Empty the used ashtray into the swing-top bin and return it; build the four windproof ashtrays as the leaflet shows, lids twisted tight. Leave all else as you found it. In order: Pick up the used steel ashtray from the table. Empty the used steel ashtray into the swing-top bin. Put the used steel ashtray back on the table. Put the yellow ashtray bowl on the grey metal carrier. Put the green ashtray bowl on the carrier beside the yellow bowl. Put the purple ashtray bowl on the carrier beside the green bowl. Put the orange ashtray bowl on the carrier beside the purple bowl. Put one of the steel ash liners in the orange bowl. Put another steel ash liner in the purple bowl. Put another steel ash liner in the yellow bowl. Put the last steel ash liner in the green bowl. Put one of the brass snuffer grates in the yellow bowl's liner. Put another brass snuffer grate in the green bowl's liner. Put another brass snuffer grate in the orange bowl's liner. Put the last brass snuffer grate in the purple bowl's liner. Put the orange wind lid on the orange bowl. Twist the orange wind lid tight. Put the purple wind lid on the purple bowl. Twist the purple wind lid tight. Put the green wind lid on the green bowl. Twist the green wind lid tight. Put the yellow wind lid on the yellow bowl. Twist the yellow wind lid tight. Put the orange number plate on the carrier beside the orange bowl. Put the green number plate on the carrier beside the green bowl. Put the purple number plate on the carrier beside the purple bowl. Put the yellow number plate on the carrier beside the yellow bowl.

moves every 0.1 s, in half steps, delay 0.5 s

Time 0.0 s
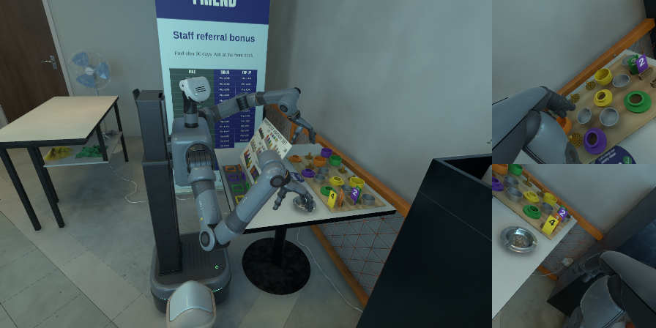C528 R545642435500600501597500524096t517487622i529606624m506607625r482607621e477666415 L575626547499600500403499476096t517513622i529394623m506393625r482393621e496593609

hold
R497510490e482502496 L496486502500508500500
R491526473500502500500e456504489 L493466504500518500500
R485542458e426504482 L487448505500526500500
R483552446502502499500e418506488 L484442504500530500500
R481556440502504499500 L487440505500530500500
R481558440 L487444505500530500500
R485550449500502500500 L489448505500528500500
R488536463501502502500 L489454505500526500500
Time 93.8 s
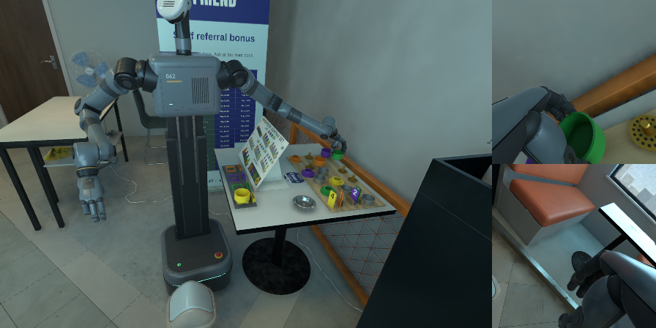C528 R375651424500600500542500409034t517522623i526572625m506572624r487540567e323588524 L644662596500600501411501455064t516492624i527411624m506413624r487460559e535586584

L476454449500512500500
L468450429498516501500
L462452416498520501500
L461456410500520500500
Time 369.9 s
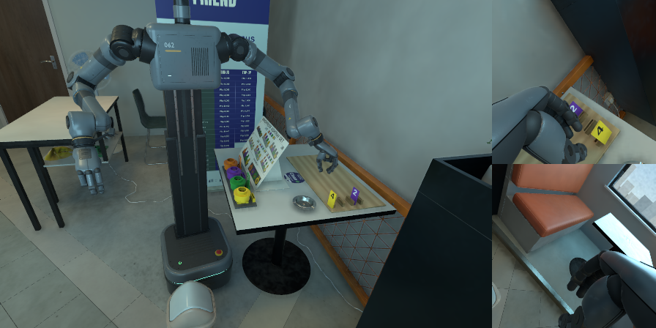C528 R378623426500600500545500411034t517522623i526572625m506572624r487540567e323560524 L594635492500600499400500505017t517470623i525436625m506437625r487460566e546552575

L568496506502480499500
L555496503502484499500
L543498500500488500500
L524498499
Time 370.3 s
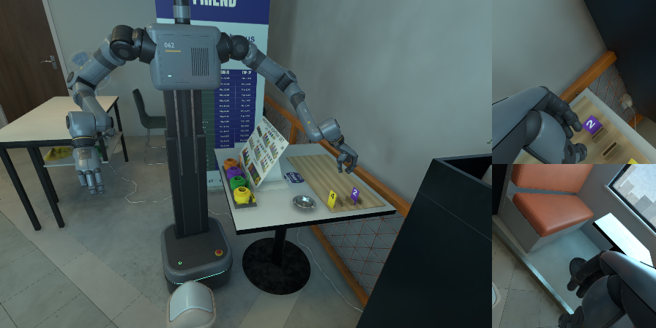C528 R378623426500600500545500411034t517522623i526572625m506572624r487540567e323560524 L617635495500600500401500488017t517470623i525436625m506437625r487460566e548555565

hold
hold
hold
hold
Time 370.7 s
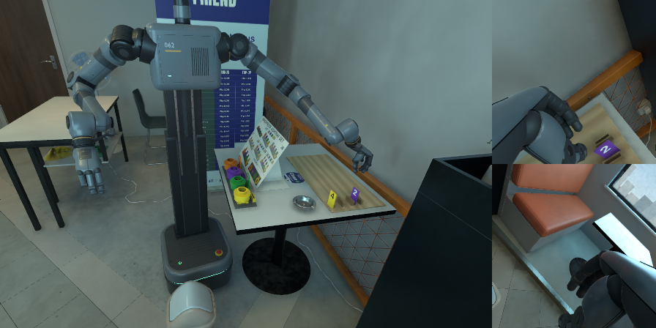C528 R378623426500600500545500411034t517522623i526572625m506572624r487540567e323560524 L633635496500600500404500473017t517470623i525436625m506437625r487460566e549557551

R500502500 L500502500
R500512500e500510500 L500510500e502508499
R500526500e500526500 L500526500e502524499
R500540500e500540500 L500542500e500540496
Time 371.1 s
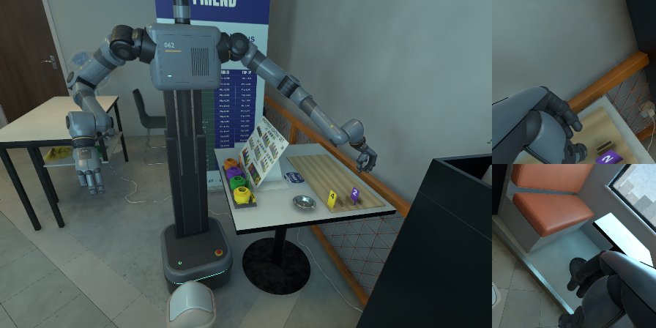C528 R378623426500600500545500411034t517522623i526572625m506572624r487540567e323560524 L636635496500600499405499470017t517470623i525436625m506437625r487460566e548557547

R500550500e502546499 L499552498e496546493
R502548499e502544499 L500548500e497544495
R502542499e500540500 L500540500e499540498
R500538500e500538500 L500536500e500538500
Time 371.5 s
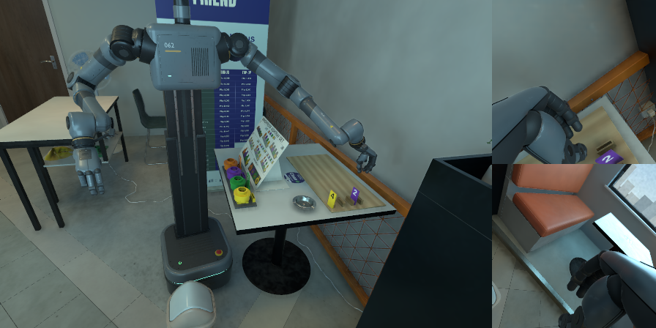C528 R378624426500600500545500411034t517522623i526572625m506572624r487540567e323560524 L636635496500600500405500470017t517470623i525436625m506437625r487460566e548557547

R498536501e500538500 L498536501e500538500
R498528501e498534501 L498528501e503534505
Re496522500 L500514500e505522509
R500502500 Le505508504
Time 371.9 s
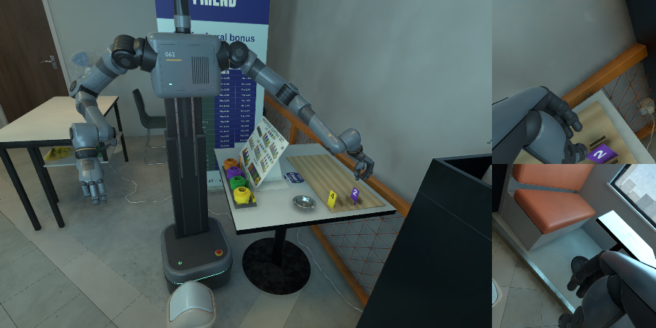C528 R378634426500600500545500411034t517522623i526572625m506572624r487540567e324570524 L636646496500600500405500470017t517470623i525436625m506437625r487460566e548566546

hold
hold
hold
L497516499502498499500
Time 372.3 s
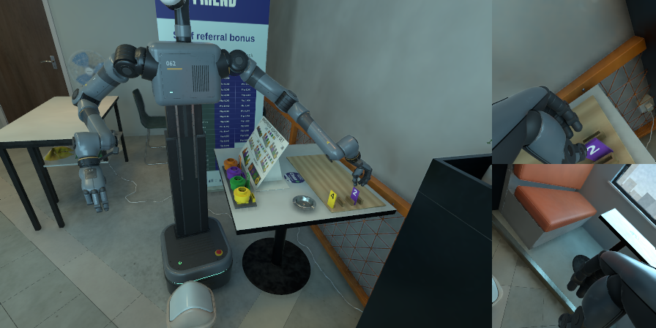C528 R378642426500600500545500411034t517522623i526572625m506572624r487540567e324578524 L636653496500600500405500470017t517470623i525436625m506437625r487460566e548575547

L496532500502496499500
L496538500
L500532500t500498500i500503500m500503500
L500522500t500495500i500505500m500505500
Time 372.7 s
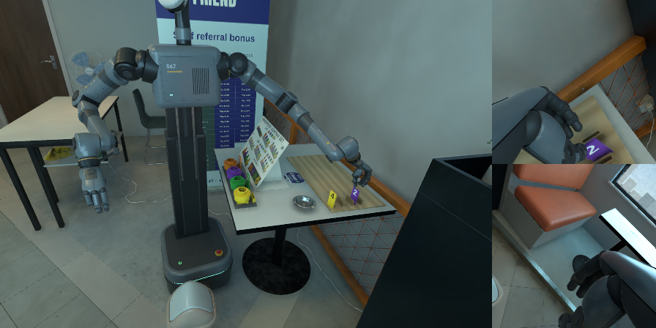C528 R378642426500600500545500411034t517522623i526572625m506572624r487540567e323579524 L636654496500600500405500470017t517470623i525436625m506437625r487460566e549575547

L500512500i500505500m500505500
Lt500496500i499506500m500505500
Lt500496500i499506500m500505500
Lt500496500i499506500m500505500
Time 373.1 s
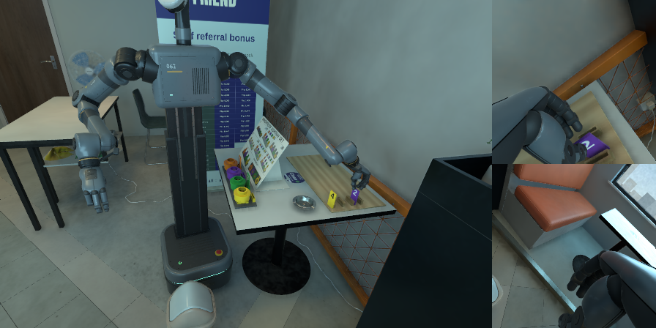C528 R378642426500600500545500411034t517522623i526572625m506572624r487540567e323579524 L635659496500600500405500468017t517470623i525436625m506437625r487460566e547578544

Lt500496500i500505500m500505500
Lt500499499i500502499m500501499
Lt501495498i500503498m500502498r500500499
Lt501490496i500504497m500503497r500500497
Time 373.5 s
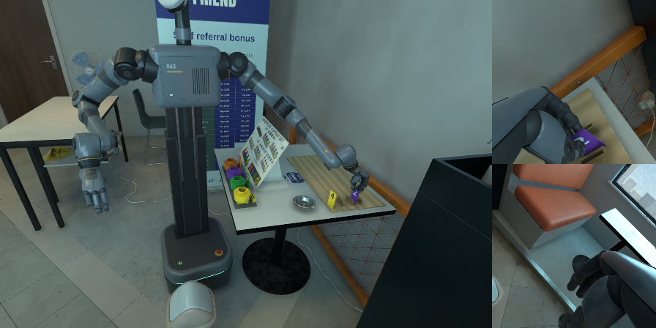C528 R378642426500600500545500411034t517522623i526572625m506572624r487540567e323579524 L635662496500600500405500468007t517466623i524442625m506442625r487460566e546579541

Lt501489497m500504498
Li500505498r500500497
R500490500e500490500 L500490500t501491498r500500497e501490502
R500474500e500474500 L500474500t501492497r500500497e501474502
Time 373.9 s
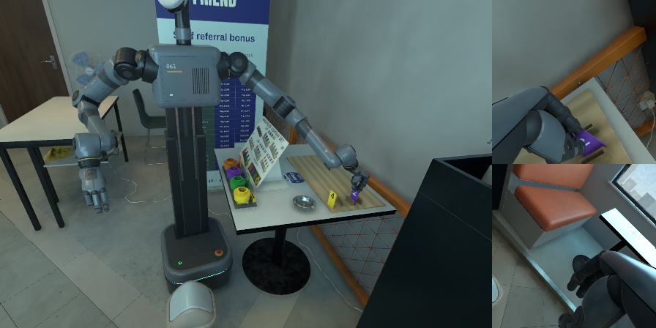C528 R378642426500600500545500411034t517522623i526572625m506572624r487540567e323579524 L635662496500600500405500468001t517464624i524447625m506446625r487460566e546579541

R500460500e500460500 L501458502r500500497e502460504
R498450501e498454501 L499450503e504454507
R498450501e498454501 L498450501r500499497e504454507
R500454500e498456501 L497454499e502456504
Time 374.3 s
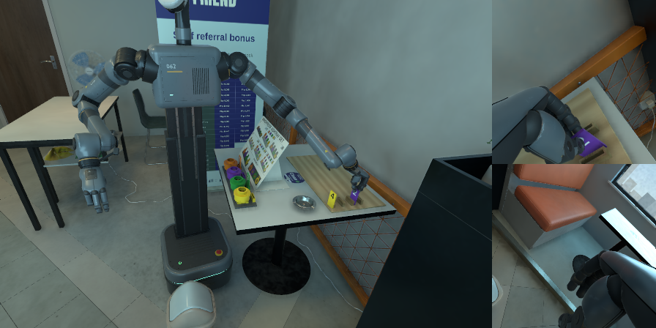C528 R378642426500600500545500411034t517522623i526572625m506572624r487540567e323579524 L635662496500600500405500468000t517462623i524446624m506446624r487460564e546579541

R500458500e500458500 L500456500e501458502
R500460500e500460500 L500460500r500499499e499460498
R500472500e503464501 L500472500e496464488
R500488500e504478500 L500488500e495478487
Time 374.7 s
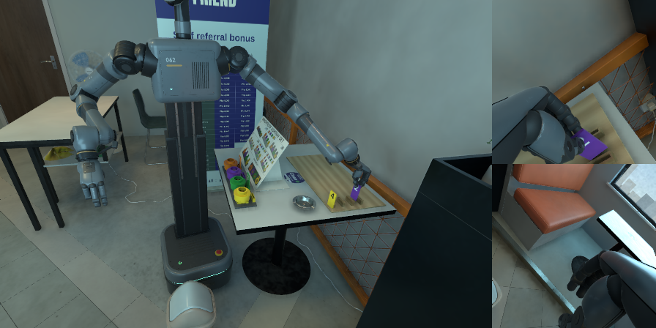C528 R378634426500600500545500411034t517522623i526572625m506572624r487540567e323571524 L635654496500600500405500468000t517462623i524446624m506446624r487460560e546571542

R500498500 Lr500499499
hold
hold
hold
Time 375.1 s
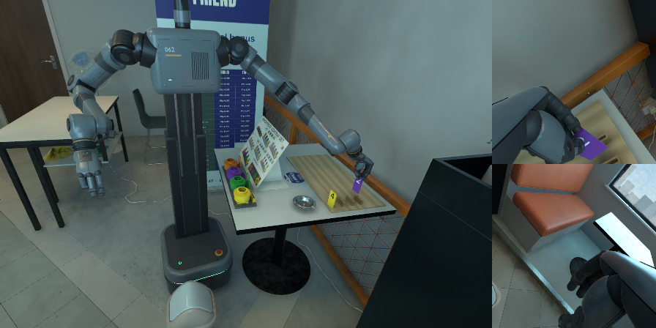C528 R378625426500600500545500411034t517522623i526572625m506572624r487540567e323562524 L635645496500600500405500468000t517462623i524446624m506446624r487459558e547562542

L479480499
L455462496500502500500
L427460494500506500500
L408466491500508500500
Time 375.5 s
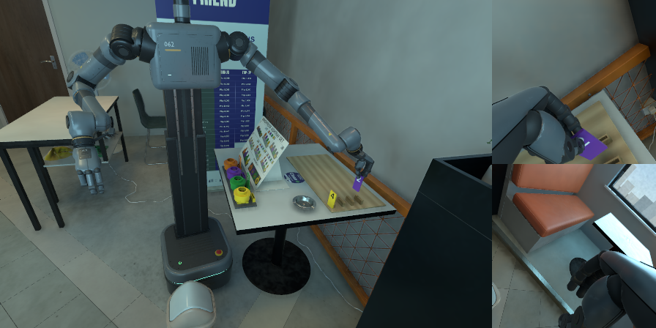C528 R378623426500600500545500411034t517522623i526572625m506572624r487540567e323559524 L635643496500600500405500468000t517462623i524446624m506446624r486458557e546559541

L395472489500512500500
L392478486500514500500e496486563
L389482485500514500500e495486552
L389484485501514502500e492492542
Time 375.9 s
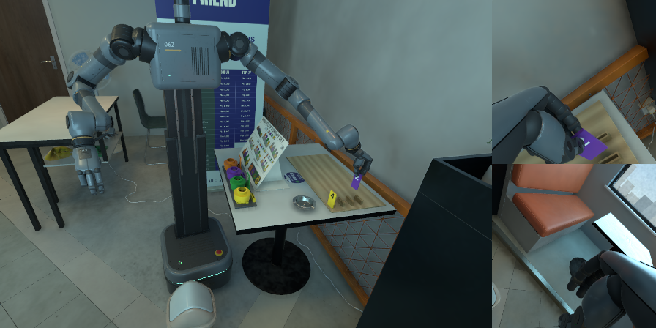C528 R378623425500600500545500411034t517522623i526572625m506572624r487540567e323559524 L632640496500600500405500469000t517462623i524446624m506446624r486457556e547558549

L388484488501516502500e491496536
L388484488501518502500e491496531
L389486489500518500500e491498527
L388486492500518500500e489502523
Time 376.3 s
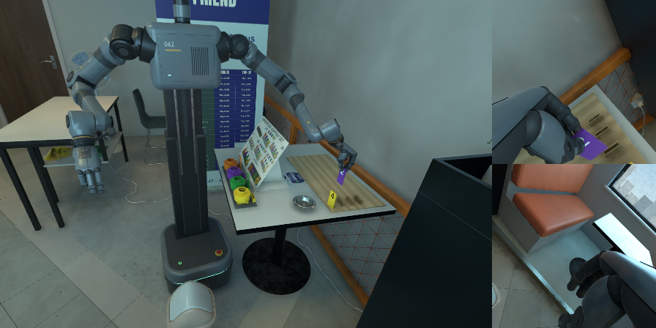C528 R378623426500600500545500411034t517522623i526572625m506572624r487540567e323559524 L610633493501600500403501477000t517462623i524446624m506446624r486457556e547556565

L387486495501518502500e489504519
L389486498501518502500e490504516
L390488505500518500500e489506517
L390488514500516500500e487508518
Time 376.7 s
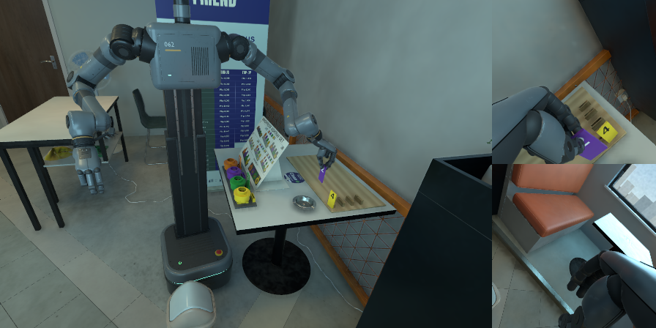C528 R378623426500600500545500411034t517522623i526572625m506572624r487540567e323559524 L589630491502600500401502487000t517462623i524446624m506446624r486457556e545554573

L393490523501512502500e485508519
L396492533501510502500e482508523
L401498548e477508530
L409502560498500501500e473508534
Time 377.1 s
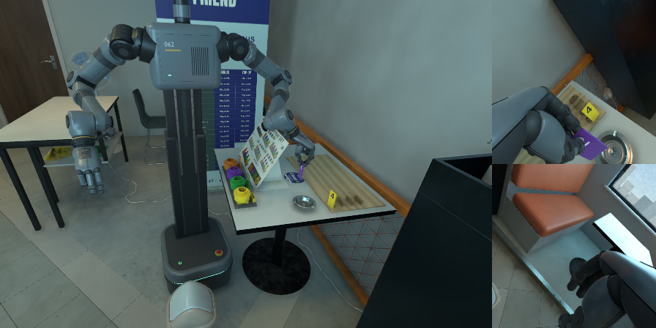C528 R378623426500600500545500411034t517522623i526572625m506572624r487540567e323559524 L562626490502600500400502502000t517462623i524446624m506446624r486457556e543555578

L418508571500494500500e471504540
L427514580500488500500e467502541
L436522585500482500500e462500544
L442530588500480500500e460498545
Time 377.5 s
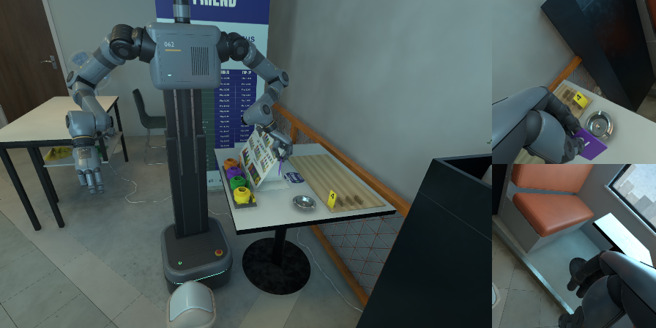C528 R378623426500600500545500411034t517522623i526572625m506572624r487540567e323559524 L541624493502600500401502511000t517462623i524446624m506446624r486457556e540557582

L450540591500478500500e460494545
L456548590500476500500e460496541
L462560584502476499500e459500534
L469568575502476499500e461508525
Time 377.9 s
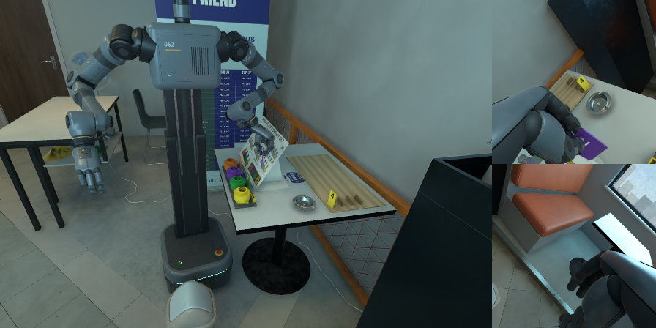C528 R378623426500600500545500411034t517522623i526572625m506572624r487540567e323559524 L520625510502600499400502508000t517462623i524446624m506446624r486457556e533558590

L477566557501482502500
L487560536500488500500
L492554520500492500500
L497546511
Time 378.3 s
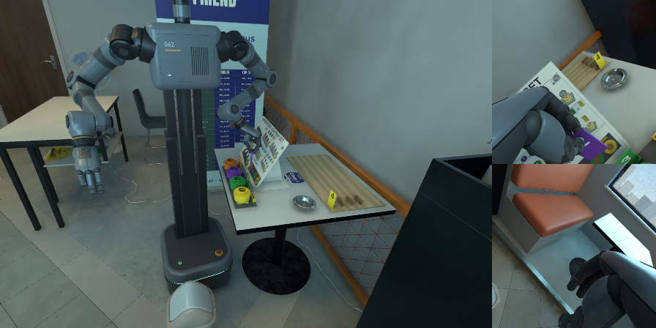C528 R378623426500600500545500411034t517522623i526572625m506572624r487540567e323559524 L510631527503600499400503494000t517462623i524446624m506446624r486457556e525557600

L498526505
L498508501
hold
hold
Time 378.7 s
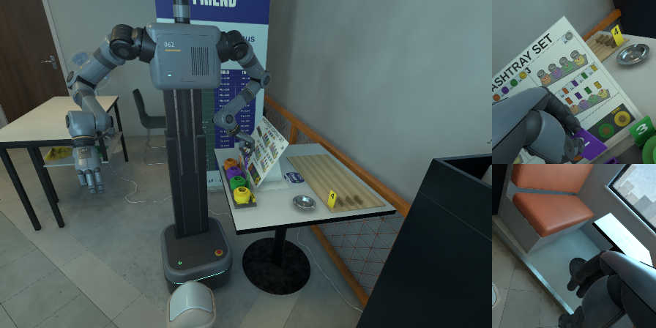C528 R378623426500600500545500411034t517522623i526572625m506572624r487540567e323559524 L503647542503600500402503478000t517462623i524446624m506446624r486457556e517559604

hold
L497504499502500499500
L495508498503502501500
L495508498503502501500
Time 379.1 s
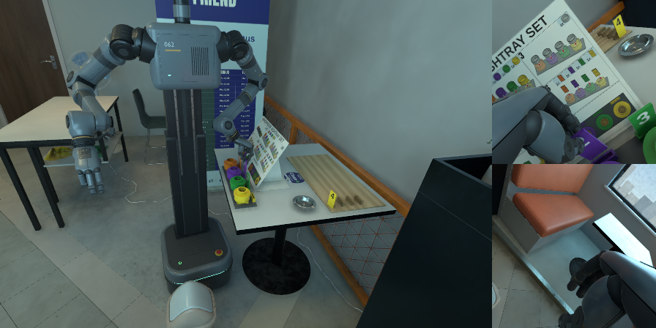C528 R378623426500600500545500411034t517522623i526572625m506572624r487540567e323559524 L503653544503600500403503476000t517462623i524446624m506446624r486457556e515561603

L495508498
L495510498502502499500
L497510499
L500510500500500500500e504504494
L501512502
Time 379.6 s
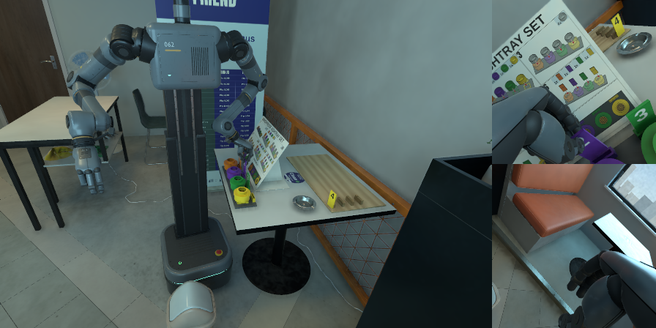C528 R378623426500600500545500411034t517522623i526572625m506572624r487540567e323559524 L502654543503600501403503477000t517462623i524446624m506446624r486457556e515562603

L501512502
L500510500
L500510500
L498512501
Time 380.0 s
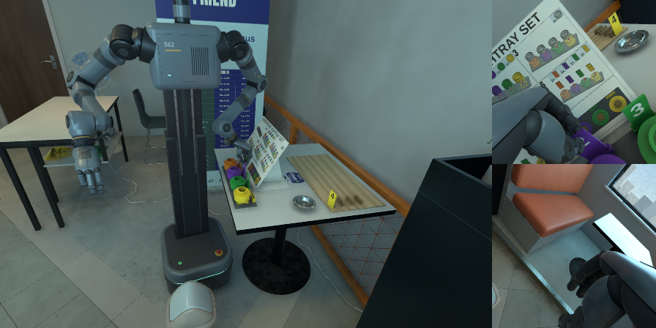C528 R378623426500600500545500411034t517522623i526572625m506572624r487540567e323559524 L501656543504600502402504478000t517462623i524446624m506446624r486457556e514564602

L497512499
L499510498
L500508500
hold
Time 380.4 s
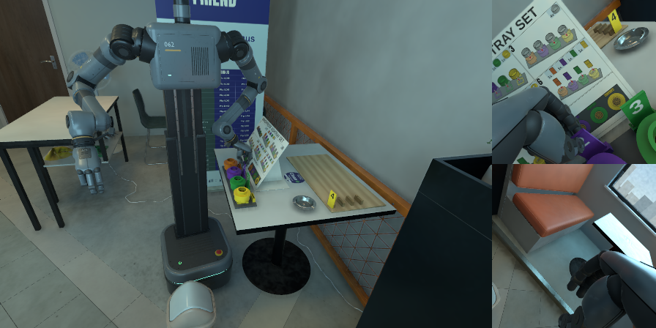C528 R378623426500600500545500411034t517522623i526572625m506572624r487540567e323559524 L501658543503600502403504478000t517462623i524446624m506446624r486457556e514565601

hold
L501500502
Lt501492498
Lt500496499i500502499m500502499
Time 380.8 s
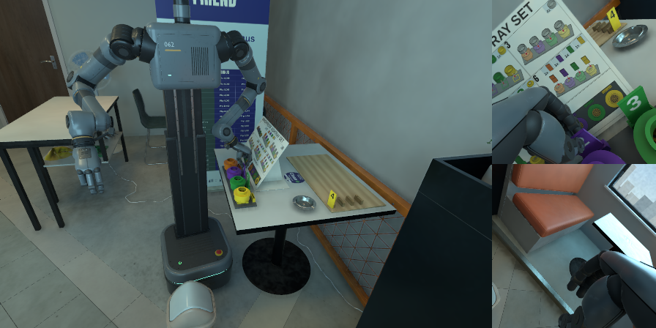C528 R378623426500600500545500411034t517522623i526572625m506572624r487540567e323559524 L501661543503600502403504478000t517462623i524446624m506446624r486457556e513566600

Lt500501500i500499500m500499500
L500500500
Lt500502500i500498500m500498500
Lt500502500i500498500m500498500
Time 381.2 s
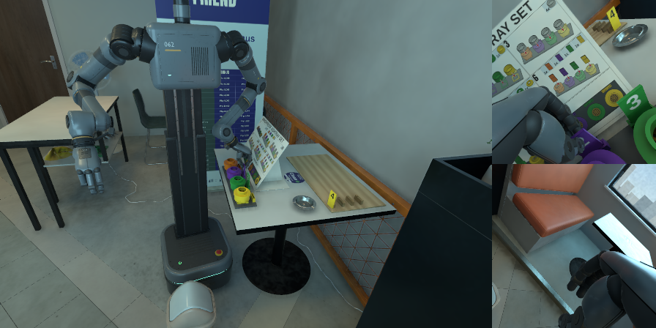C528 R378623426500600500545500411034t517522623i526572625m506572624r487540567e323559524 L501661543503600502403504478000t517462623i524446624m506446624r486457556e513566600

Lt500503500i500497500m500496500
Lt500504500i501495500m500494500r500501502
Lt500502500i500495500r500501505
Lt500502500r500503506
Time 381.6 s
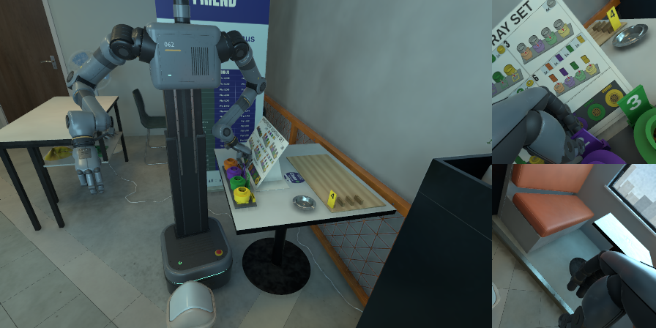C528 R378623426500600500545500411034t517522623i526572625m506572624r487540567e323559524 L501661543503600502403504478003t517464623i524445624m506445624r486457556e513566600

Lr500502506
L500498500r500501505
Lr500500504
L500492500
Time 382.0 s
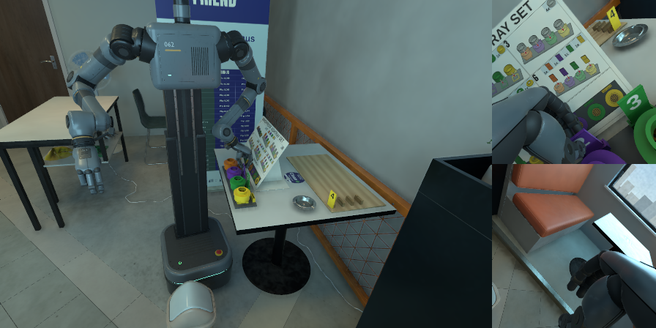C528 R378623426500600500545500411034t517522623i526572625m506572624r487540567e323559524 L501661543503600502403504478009t517467623i525442624m506441624r486458557e513566600

L500482500
L500470500
L500458500t500501500i500498500m500498500e512482510
L502458490500508500500e520484503
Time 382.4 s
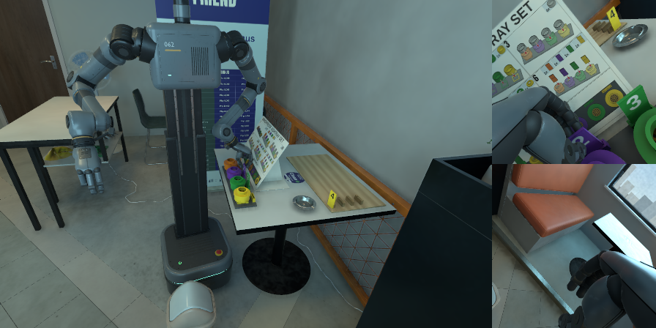C528 R378623426500600500545500411034t517522623i526572625m506572624r487540567e323559524 L501661543503600502403504478014t517468623i525438624m506438624r487460565e513566600

L505468475500522500500i500499500m500499500e529488494
L509478461500532500500
L512484458500536500500
L512486458501536502500
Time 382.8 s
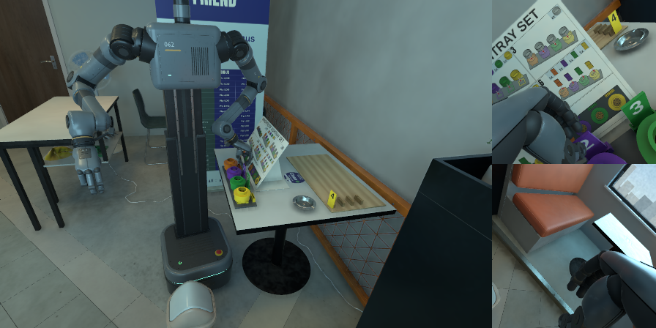C528 R378623426500600500545500411034t517522623i526572625m506572624r487540567e323559524 L501657543503600502402504478014t517468623i525438624m506438624r487460566e513564601

L513484455498536501500
L515482454498536501500
L517480455500536500500
L520478452500536500500e545476475
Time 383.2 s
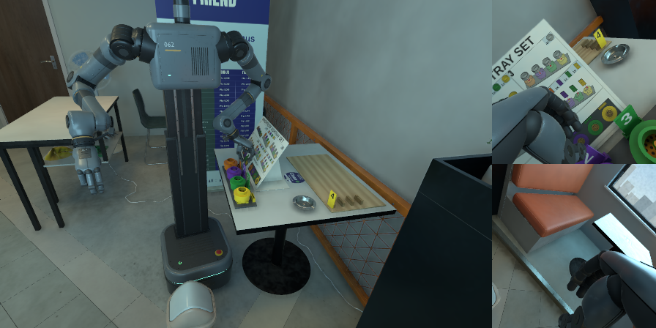C528 R378623426500600500545500411034t517522623i526572625m506572624r487540567e323559524 L502650537504600501400504495016t516469623i525437624m506437624r487460566e519562600

L524478450501534502500e547472474
L529474447499534503500e547466474
L534470444498536501500
L544464441500536500500
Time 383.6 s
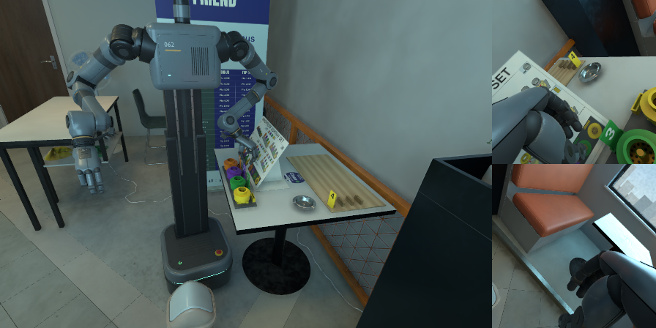C528 R378623426500600500545500411034t517522623i526572625m506572624r487540567e323559524 L505647529503600500402503519016t516469623i525437624m506437624r487460566e527559597

L558458437500532500500
L570456439499524503500
L579456444499514503500e543426469
L585462452500504500500e535434467
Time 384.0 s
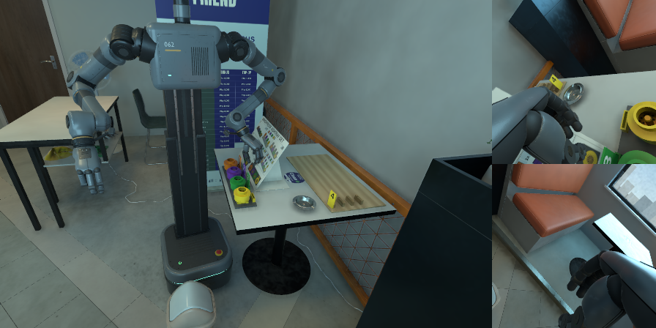C528 R378623426500600500545500411034t517522623i526572625m506572624r487540567e323559524 L511641516502600500412502547016t516469623i525437624m506437624r487460566e536553591

L594470459500492500500e525446474
L598478468500482500500
L601486473500474500500
L602496479500470500500
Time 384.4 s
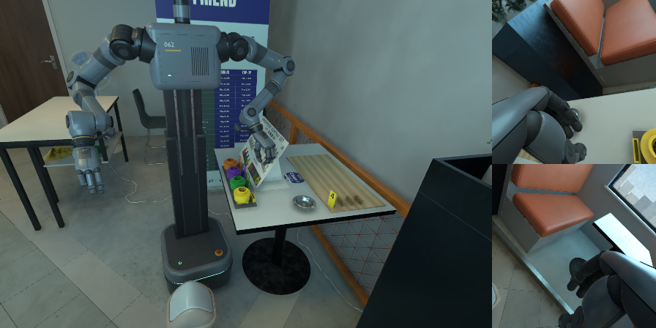C528 R378623426500600500545500411034t517522623i526572625m506572624r487540567e323559524 L522634505501600499423501564016t516469623i525437624m506437624r487460566e546541585

L600506485500466500500
L595514487500464500500
L589520490500464500500
L586524492500464500500
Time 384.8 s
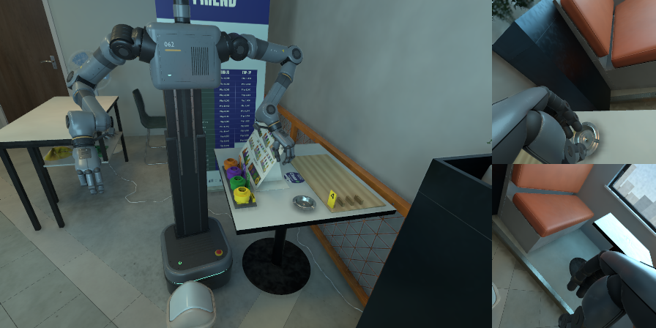C528 R378623426500600500545500411034t517522623i526572625m506572624r487540567e323559524 L545627495501600500419501559016t516469623i525437624m506437624r487460566e552529579

L584530493501464497500e500542473
L582536494501464497500
L582540494500464500500
L580546495500464500500
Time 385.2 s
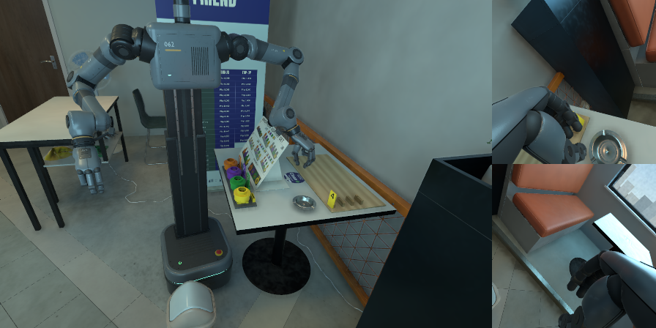C528 R378623426500600500545500411034t517522623i526572625m506572624r487540567e323559524 L566628491500600500407500536016t516469623i525437624m506437624r487460566e553530576

L580552493500466500500
L569552494500470500500
L554544495499476498500
L541538497499482498500
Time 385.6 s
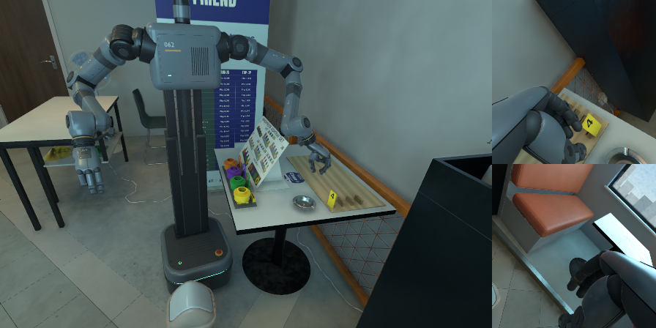C528 R378623426500600500545500411034t517522623i526572625m506572624r487540567e323559524 L584636489500600500400500510016t516469623i525437624m506437624r487460566e553540570

L530536498499488498500
L520526499500492500500
hold
L500502500
